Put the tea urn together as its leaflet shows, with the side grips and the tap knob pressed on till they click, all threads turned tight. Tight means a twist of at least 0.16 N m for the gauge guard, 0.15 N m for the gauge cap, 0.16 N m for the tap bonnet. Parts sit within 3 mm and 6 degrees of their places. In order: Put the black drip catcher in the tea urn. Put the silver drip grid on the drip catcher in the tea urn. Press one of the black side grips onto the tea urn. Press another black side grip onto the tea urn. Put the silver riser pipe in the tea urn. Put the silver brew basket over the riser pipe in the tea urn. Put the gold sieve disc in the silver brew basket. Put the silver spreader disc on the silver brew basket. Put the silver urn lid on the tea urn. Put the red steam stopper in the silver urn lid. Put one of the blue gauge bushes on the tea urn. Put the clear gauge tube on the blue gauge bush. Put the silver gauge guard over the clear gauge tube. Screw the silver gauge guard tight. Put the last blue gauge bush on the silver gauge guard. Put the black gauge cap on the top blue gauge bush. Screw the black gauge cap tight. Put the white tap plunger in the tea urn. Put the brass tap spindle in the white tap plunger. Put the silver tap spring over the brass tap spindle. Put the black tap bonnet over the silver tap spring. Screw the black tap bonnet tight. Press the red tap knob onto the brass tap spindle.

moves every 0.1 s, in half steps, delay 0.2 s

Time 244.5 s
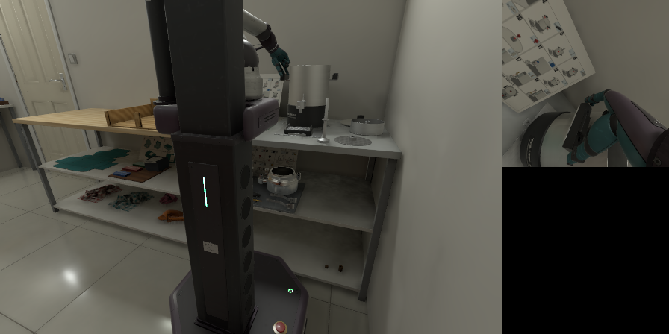C522 R543502582543589484535500594096t515488623i524605625m506606625r490540566l479539560e463439493

Ri500499500
hold
hold
hold
hold
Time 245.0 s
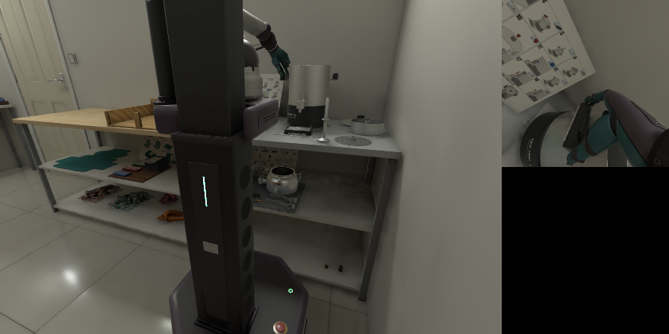C522 R543502582543589484535500594096t515488623i524605625m506606625r490540566l479539560e463439493

hold
Ri500502499
hold
Ri499502499
hold
Ri499503499
hold
Ri500502499
hold
Ri501499500
hold
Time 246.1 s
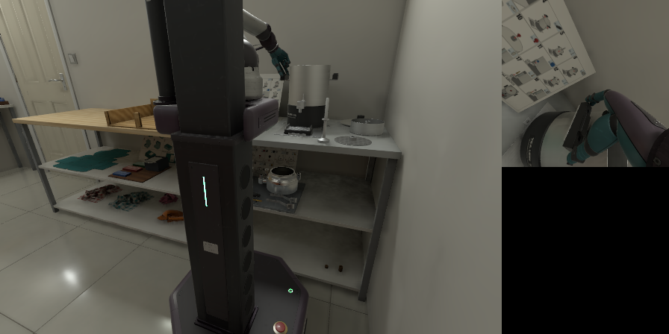C522 R543502582543589484535500594096t515488623i523607624m506606625r490540566l479539560e463439493

Ri500499501
hold
hold
hold
